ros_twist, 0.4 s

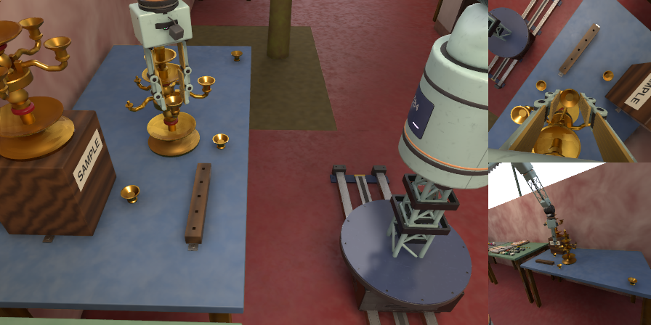R 821 56 243, 0 0 -100, 86 51 0, 50. Base. Camera 595 912 784, 3 -74 -67, -100 -4 0

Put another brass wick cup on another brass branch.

twist: {linear: {x: 0.000, y: 0.000, z: -0.015}, angular: {x: 0.00, y: 0.00, z: 0.00}}
gripper: {position: 0.040}
cmd_vel: {linear: {x: 0.000, y: 0.000}, angular: {z: 0.000}}
